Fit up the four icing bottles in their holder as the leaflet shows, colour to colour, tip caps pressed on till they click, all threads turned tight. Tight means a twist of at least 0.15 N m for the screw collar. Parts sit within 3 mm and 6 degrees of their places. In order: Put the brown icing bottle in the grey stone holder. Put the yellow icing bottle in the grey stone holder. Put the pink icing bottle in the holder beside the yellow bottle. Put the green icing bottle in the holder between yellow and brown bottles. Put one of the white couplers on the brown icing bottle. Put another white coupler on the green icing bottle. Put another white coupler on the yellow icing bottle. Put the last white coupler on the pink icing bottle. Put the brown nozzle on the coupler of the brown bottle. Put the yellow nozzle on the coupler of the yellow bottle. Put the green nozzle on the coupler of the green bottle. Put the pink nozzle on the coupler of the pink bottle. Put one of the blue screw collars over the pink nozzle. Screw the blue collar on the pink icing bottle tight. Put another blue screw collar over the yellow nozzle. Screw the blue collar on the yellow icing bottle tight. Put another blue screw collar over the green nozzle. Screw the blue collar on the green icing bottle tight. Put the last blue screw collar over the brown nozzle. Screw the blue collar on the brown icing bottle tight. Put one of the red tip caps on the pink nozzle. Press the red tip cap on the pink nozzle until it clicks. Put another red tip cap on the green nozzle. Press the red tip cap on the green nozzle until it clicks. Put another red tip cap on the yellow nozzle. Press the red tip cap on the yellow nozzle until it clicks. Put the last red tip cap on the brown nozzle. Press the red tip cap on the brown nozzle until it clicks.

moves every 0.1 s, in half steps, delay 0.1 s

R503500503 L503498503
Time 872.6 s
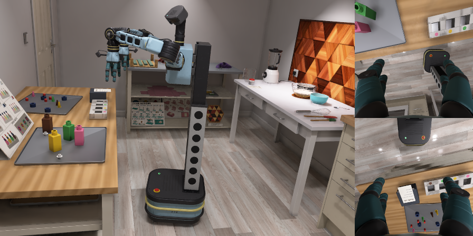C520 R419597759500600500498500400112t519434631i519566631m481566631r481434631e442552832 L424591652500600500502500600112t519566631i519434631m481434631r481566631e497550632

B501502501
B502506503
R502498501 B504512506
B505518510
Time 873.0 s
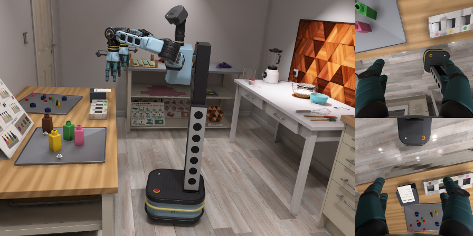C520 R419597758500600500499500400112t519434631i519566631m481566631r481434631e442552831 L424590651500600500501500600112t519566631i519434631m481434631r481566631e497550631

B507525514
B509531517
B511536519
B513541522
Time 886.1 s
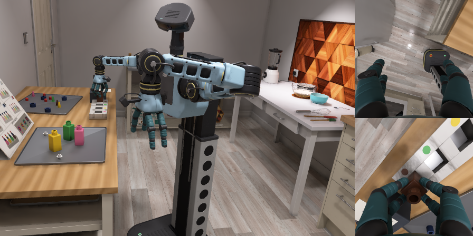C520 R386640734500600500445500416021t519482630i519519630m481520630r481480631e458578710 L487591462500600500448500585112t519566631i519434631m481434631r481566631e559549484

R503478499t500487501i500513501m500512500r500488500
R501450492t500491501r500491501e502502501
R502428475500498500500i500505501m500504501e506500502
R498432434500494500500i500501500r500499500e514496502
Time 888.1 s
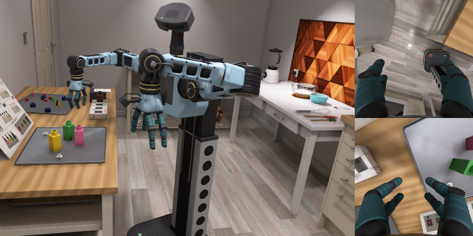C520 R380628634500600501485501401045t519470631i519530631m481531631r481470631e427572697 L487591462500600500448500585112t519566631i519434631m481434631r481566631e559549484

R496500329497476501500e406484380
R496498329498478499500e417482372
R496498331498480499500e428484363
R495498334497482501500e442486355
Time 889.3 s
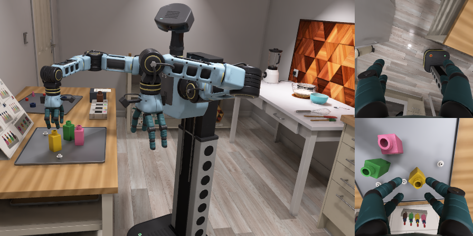C520 R376629567500600501511501401045t519470631i519530631m481531631r481470631e402569640 L487591461500600500448500585112t519566631i519434631m481434631r481566631e560550484

hold
hold
hold
R501500503
hold
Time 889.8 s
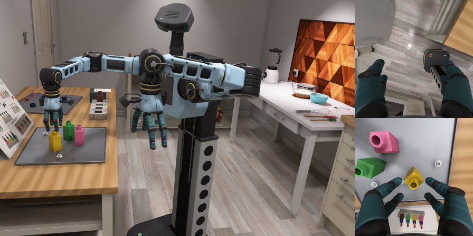C520 R376631565500600500512500401045t519470631i519530631m481531631r481470631e402570637 L487591461500600500448500585112t519566631i519434631m481434631r481566631e560550484

hold
R501500504
hold
R501500504
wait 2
R499528502500502500500
R499554502
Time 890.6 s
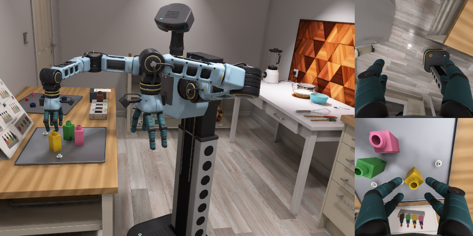C520 R376631565500600500512500401045t519470631i519530631m481531631r481470631e402570637 L487591461500600500448500585112t519566631i519434631m481434631r481566631e560550484

R499568504e501526492
R501562504e501520496
R501540504
hold
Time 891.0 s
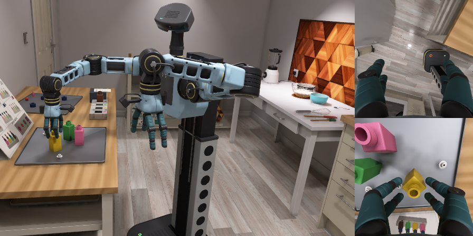C520 R376640565500600501511501401045t519470631i519530631m481531631r481470631e402574637 L487591461500600500448500585112t519566631i519434631m481434631r481566631e560550484

hold
hold
hold
Rt500512500i500489500m500488499r500511500
hold
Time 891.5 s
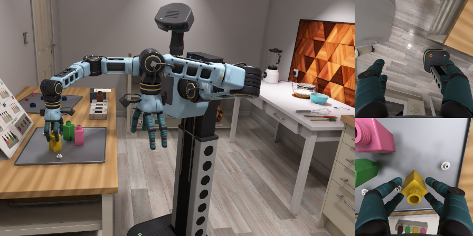C520 R376643565500600500511500401045t519470631i519530631m481531631r481470631e402574636 L487591461500600500448500585112t519566631i519434631m481434631r481566631e560550484

Rt500512500i500488500m500487499r500511500
Rt500501500i500498500m500497500r500502500
Rt500504499i500493498m500492498r500508498
Rt500509496i500485494m500484494r500516494
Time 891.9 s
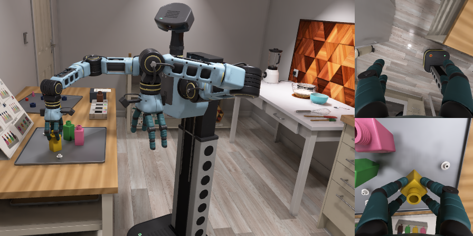C520 R376643565500600500511500401022t519481631i519520631m481520631r481480631e402574637 L487591461500600500448500585112t519566631i519434631m481434631r481566631e560550484

Rt500514494i500479491m500478491r500522491
Rt499510496i500485494m500483493r500516493
R501482504t499506498i500489497m500488496r500512496
R502454507500502500500i500489496m500488495
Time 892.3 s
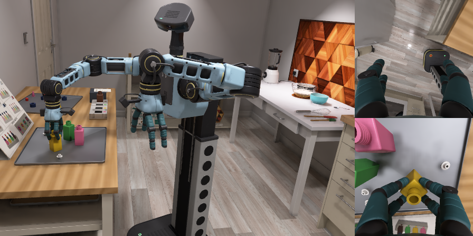C520 R376643565500600500511500401017t519484629i519517630m481518630r481482630e402575637 L487591461500600500448500585112t519566631i519434631m481434631r481566631e560550484

R503422522
R508396547500506500500
R510386579500508500500t500508497i500487495m500485494r500514494
R514386607500512500500t500510496i500485494m500483493r500517493
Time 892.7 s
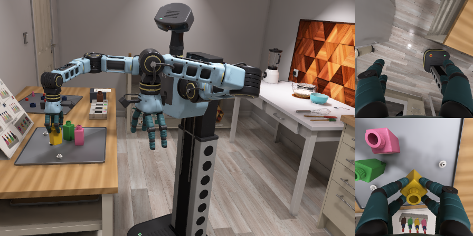C520 R376633568500600500510500400018t519483630i519517630m481518630r481482630e402571640 L487591461500600500448500585112t519566631i519434631m481434631r481566631e560550484

R517406631500516500500t500511496i500483493m500481492r500519492e519468624
R519436651500520500500e530480634
R521464662501524498500e544494642
R521486669501526496500
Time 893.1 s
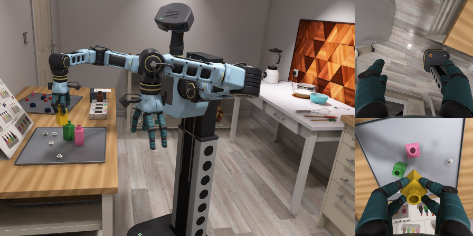C520 R378617587499600499502499400017t519484629i519517630m481518630r481482630e404565660 L487591461500600500448500585112t519566631i519434631m481434631r481566631e560550484

R523500671501528496500
R523508671503528499500
R525514672503528499500
R525518670503530499500
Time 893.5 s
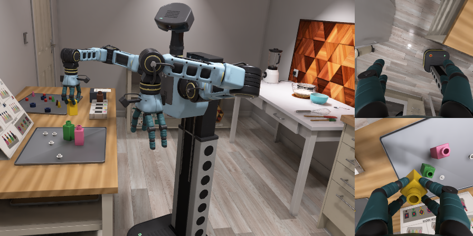C520 R382616614499600499487499401017t519484629i519517630m481518630r481482630e415568684 L487591462500600500448500585112t519566631i519434631m481434631r481566631e560550484

R525522670503530497500
R523522669503530499500
R523522669503530499500e621532568
R523524669503528499500e621532556
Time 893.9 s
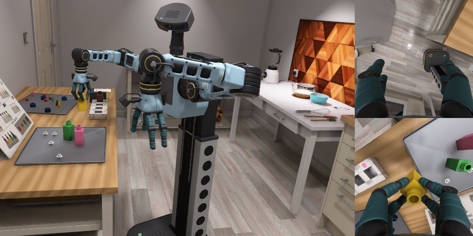C520 R385619642499600499470499404017t519484629i519517630m481518630r481482630e434573701 L487591462500600500448500585112t519566631i519434631m481434631r481566631e560550484

R524524667503528499500e618530544
R524524665503526499500e608526531
R523522657503524499500
R520518645503520499500
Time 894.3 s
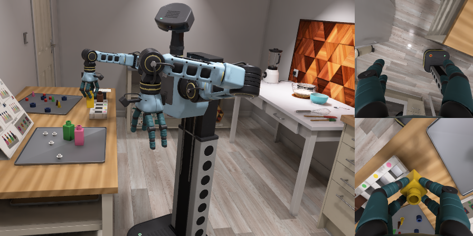C520 R389623669499600499456499410017t519484629i519517630m481518630r481482630e453578709 L487591462500600500448500585112t519566631i519434631m481434631r481566631e559550484

R518518626503516499500
R516518608502512501500
R512520586502510501500e537510502
R511522563e527510500
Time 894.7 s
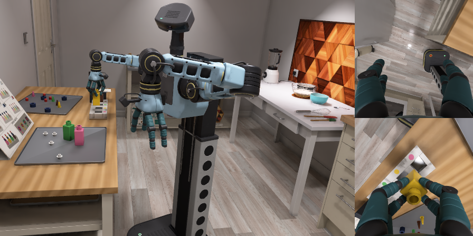C520 R392626690500600499447499415017t519484629i519517630m481518630r481482630e465580711 L487591462500600500448500585112t519566631i519434631m481434631r481566631e559549484

R508520540
R506516521
hold
hold
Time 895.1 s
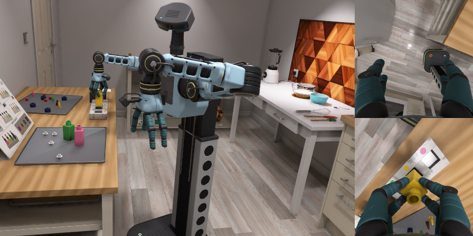C520 R393630699500600500445500417017t519484629i519517630m481518630r481482630e468581711 L487591462500600500448500585112t519566631i519434631m481434631r481566631e559549484

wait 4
R503498499
hold
hold
hold
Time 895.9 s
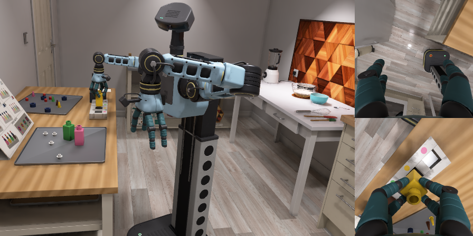C520 R393630699500600500445500417017t519484629i519517630m481518630r481482630e468581711 L487591462500600500448500585112t519566631i519434631m481434631r481566631e559549484

hold
R501502498
R501506496500498500500
R500510494
R499512496
R499512497500498500500
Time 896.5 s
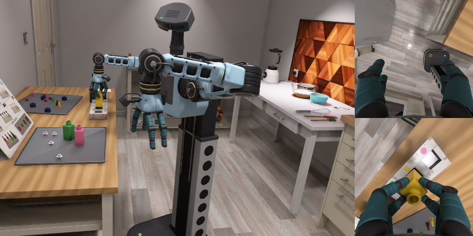C520 R393631698500600500445500416017t519484629i519517630m481518630r481482630e468581711 L487591462500600500448500585112t519566631i519434631m481434631r481566631e559549484

R501512498
R503512499
R503512499
R502514501
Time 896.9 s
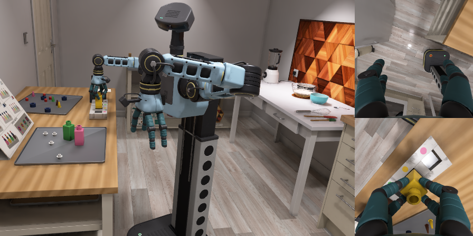C520 R393633698500600500446500416017t519484629i519517630m481518630r481482630e468581711 L487591462500600500448500585112t519566631i519434631m481434631r481566631e559549484

R502514501499500502500
R502514501
R502512501
R502512501
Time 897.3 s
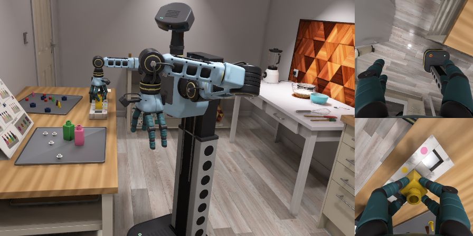C520 R393636698500600500446500416017t519484629i519517630m481518630r481482630e468581711 L487591462500600500448500585112t519566631i519434631m481434631r481566631e559549484

R502512501
R502512501
R502512501
R502512501
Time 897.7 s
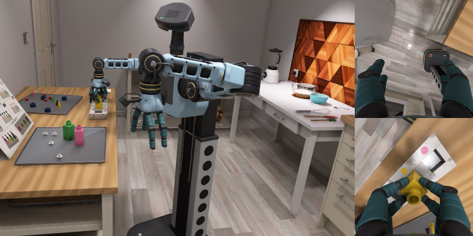C520 R393638698500600500446500416017t519484629i519517630m481518630r481482630e468581711 L487591462500600500448500585112t519566631i519434631m481434631r481566631e559549484

R502512501
hold
hold
R503500499t499509497i501482492m501481492r501519492
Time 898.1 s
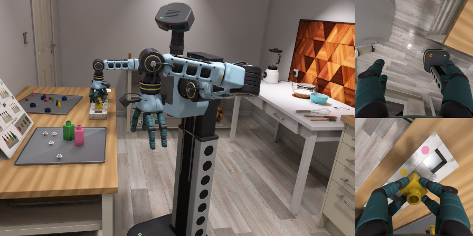C520 R393641698500600500446500416017t519484629i519517630m481518630r481482630e468581711 L487591462500600500448500585112t519566631i519434631m481434631r481566631e559549484

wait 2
R502498501
hold
Rt499509497i501484494m501483493r501517493
Rt500504499i500493498m500492498r500508498
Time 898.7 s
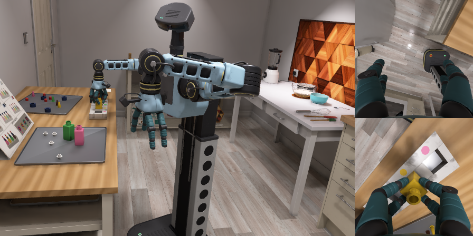C520 R393641698499600500446500416018t519483630i519517630m481518630r481482630e468581711 L487591462500600500448500585112t519566631i519434631m481434631r481566631e559549484

Rt500499500i500501500m500501500r500499500
R502496501t500497500i500503500m500503500r500497500
Rt500496500i500504500m500504500r500496500
R502490501t500489500i500511500m500511500r500489500
R502484501t500488500i500513500m500512500r500488500
R502460494t500491501i500509501m500508501r500492501e500502500
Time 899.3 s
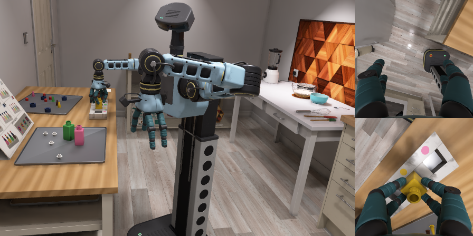C520 R393640698499600500446500416033t519475630i519524630m481525631r481475631e468581711 L487591462500600500448500585112t519566631i519434631m481434631r481566631e559549484

R502434486i500504501e494500500
R504428449e485498500
R506444403e473498498
R508468364e457496497
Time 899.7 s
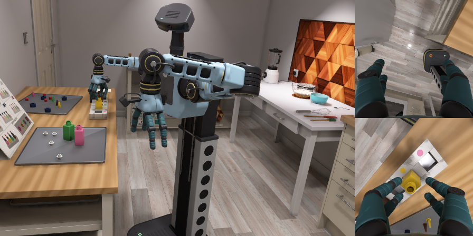C520 R393631694499600500446500416046t519469631i519531631m481531631r481469631e468581711 L487591462500600500448500585112t519566631i519434631m481434631r481566631e559550484

R509484341501502498500e441492496
R510496333e421490489
R510498331498502499500
R510500331496502499500
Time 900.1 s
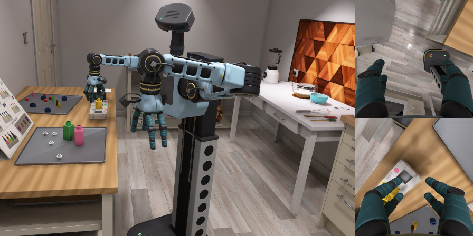C520 R394628668500600502445501416046t519469631i519531631m481531631r481469631e459580710 L487591462500600500448500585112t519566631i519434631m481434631r481566631e559549484

R510500333
R512500332496502499500
R510500331498502499500
R512500332
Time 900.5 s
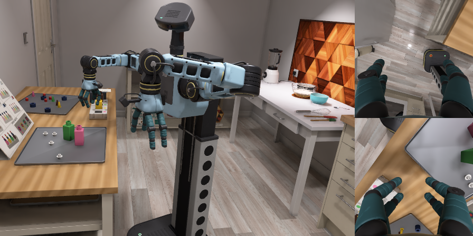C520 R395628641500600501444501417045t519469631i519531631m481531631r481469631e441575705 L487591462500600500448500585112t519566631i519434631m481434631r481566631e559549484

R512498332497502501500
R512498334496502501500
R512498340496502501500e401472378
R511500354e418476377
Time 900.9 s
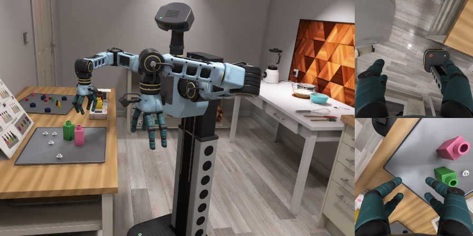C520 R396628614500600501443501418045t519469631i519531631m481531631r481469631e420570689 L487591462500600500448500585112t519566631i519434631m481434631r481566631e559549484

R511500369e436476385
R508502389497502501500
R506506409
R504512434
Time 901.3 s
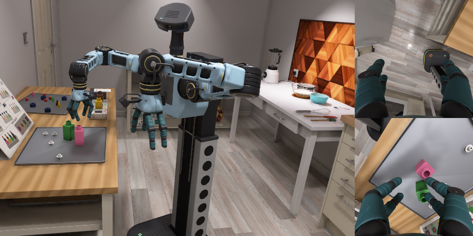C520 R397628593500600501442501418045t519469631i519531631m481531631r481469631e407567670 L487591461500600500448500585112t519566631i519434631m481434631r481566631e560550484

R503518457
R504516476
R503510490498500499500
hold
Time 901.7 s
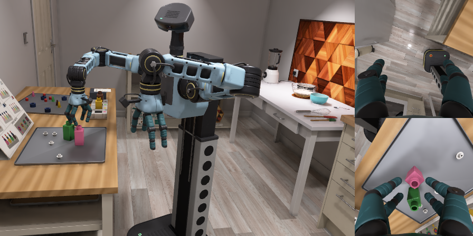C520 R397630585500600501442500418045t519469631i519531631m481531631r481469631e404567661 L487591461500600500448500585112t519566631i519434631m481434631r481566631e560550484

hold
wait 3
R499500504
hold
hold
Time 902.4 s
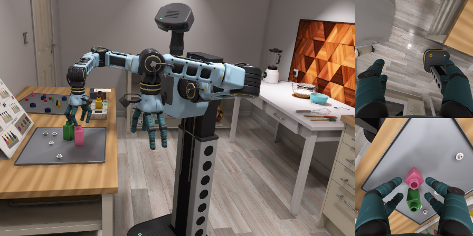C520 R397631585500600500442500418045t519469631i519531631m481531631r481469631e404567661 L487591461500600500448500585112t519566631i519434631m481434631r481566631e560550484

hold
R501526503
R499552502
R499568502
R499562504
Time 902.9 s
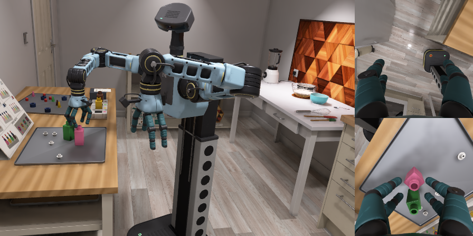C520 R397634585500600500442500418045t519469631i519531631m481531631r481469631e404568660 L488591461500600500448500585112t519566631i519434631m481434631r481566631e560550484

R501540504
R501520503
hold
hold
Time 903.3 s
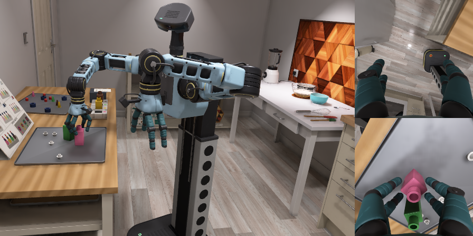C520 R397642585500600500442500418045t519469631i519531631m481531631r481469631e404572660 L487591461500600500448500585112t519566631i519434631m481434631r481566631e560550484

hold
Rt499506500i500494500m500493500r500506500
Rt499512500i500488500m500487500r500512500
Rt500512500i500488500m500487500r500513500
Rt500509500m500492500r500509500
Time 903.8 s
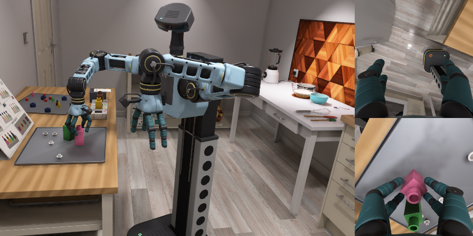C520 R397643585500600500442500418036t519474631i519526631m481526632r481473631e404572660 L487591461500600500448500585112t519566631i519434631m481434631r481566631e560550484

Rt500505499i500493498m500492498r500508498
Rt500509497i500486495m500485494r500514495
Rt500514494i500478490m500477489r500522490
hold
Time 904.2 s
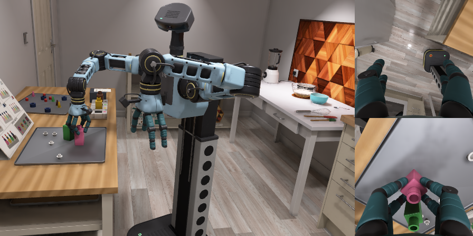C520 R397643585500600500442500418021t519482631i519519631m481518631r481482631e404572660 L487591461500600500448500585112t519566631i519434631m481434631r481566631e560550484

R503494505m500479491
R503470516i500481492
R508444534
R513426571e526476576
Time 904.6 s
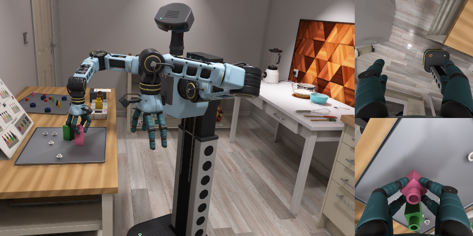C520 R397642585500600500442500418018t519483630i519517630m481517630r481483630e404571660 L487591461500600500448500585112t519566631i519434631m481434631r481566631e560550484

R518426609e544478605
R519446645500498500500
R520468666
R516484678
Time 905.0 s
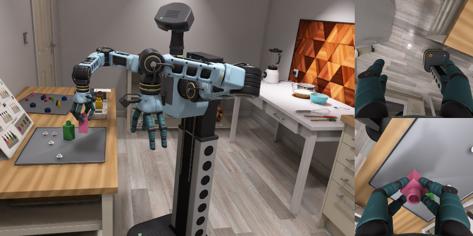C520 R399630600499600499442499418018t519483630i519517630m481517630r481483630e410568676 L487591461500600500448500585112t519566631i519434631m481434631r481566631e560550484

R513492681
R507494681
R501496679503498499500e655542594
R495494679e650542569
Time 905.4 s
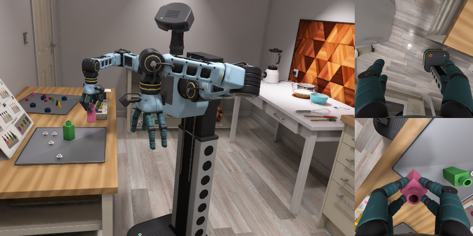C520 R401628629499600498443498418018t519483630i519517630m481517630r481483630e432573700 L487591462500600500448500585112t519566631i519434631m481434631r481566631e560550484

R492496676
R487496664
R485496651
R484498629e564508510
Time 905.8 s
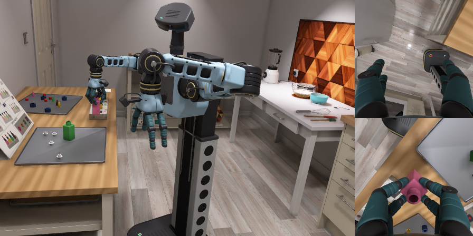C520 R400627657500600498444498417018t519483630i519517630m481517630r481483630e456579710 L487591462500600500448500585112t519566631i519434631m481434631r481566631e559549484

R484502608e546506506
R488508582e528506503
R491514560e518502502
R495514536e510500501
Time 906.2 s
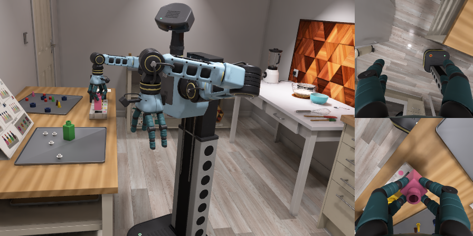C520 R397628676500600499444499417018t519483630i519517630m481517630r481483630e465581711 L487591462500600500448500585112t519566631i519434631m481434631r481566631e559550484

R498510518502498501500e503502499
R500504506
hold
hold
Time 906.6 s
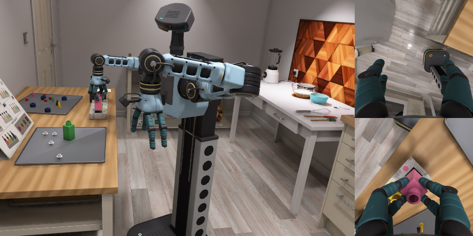C520 R396630680500600499444500417018t519483630i519517630m481517630r481483630e466581711 L487591462500600500448500585112t519566631i519434631m481434631r481566631e559549484

hold
hold
hold
R503498499
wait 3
R504504501
R504512501500498500500
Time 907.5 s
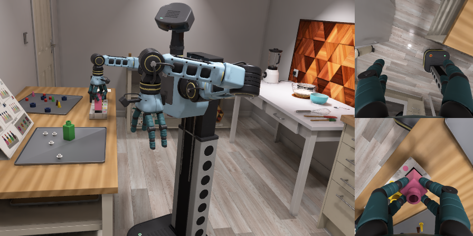C520 R396630680500600500445500417018t519483630i519517630m481517630r481483630e466581711 L487591462500600500448500585112t519566631i519434631m481434631r481566631e559549484

R504518501
R502522501
R502524501
R502528501
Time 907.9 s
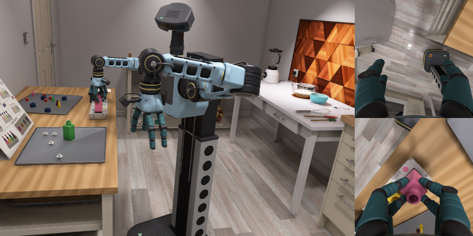C520 R396633680500600500445500416018t519483630i519517630m481517630r481483630e466581711 L487591462500600500448500585112t519566631i519434631m481434631r481566631e559549484

R502532501
R502532501i501481492m501480491r501520491
R502528501
R502518501
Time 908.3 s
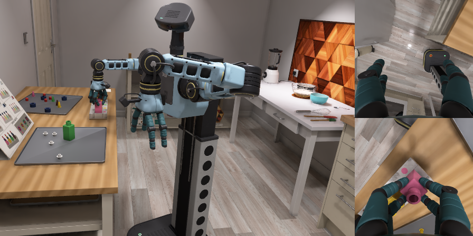C520 R396638680500600500445500416018t519483630i519517630m481517630r481483630e466581711 L487591462500600500448500585112t519566631i519434631m481434631r481566631e559549484

R502510501i501481492m501480491r501520491
Rt499512495i501481492m501480491r501520491
Ri501481492m501480492r501520491
Ri501481492m501480491r501520491
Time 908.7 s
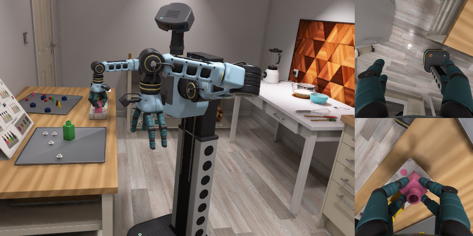C520 R396641680500600500445500416018t519483630i519517630m481517630r481483630e466580711 L487591462500600500448500585112t519566631i519434631m481434631r481566631e559549484

Ri501481492m501480491r501520491
Ri501481492m501480491r501520491
Ri501481492m501480491r501520491
Ri501481492m501480491r501520491
Rt500506498i501490496m501490496r501510496
Rt500499500i500499500m500499500r500499500
Rt500498500i500502500m500502500r500498500
Rt500496500i500504500m500504500r500496500
R502492501t500490500i500511500m500512500r500489500
R502484501t499487500i500513500m500514500r500487500
R501464496t499491500i500510500m500510500r500490500e500504500
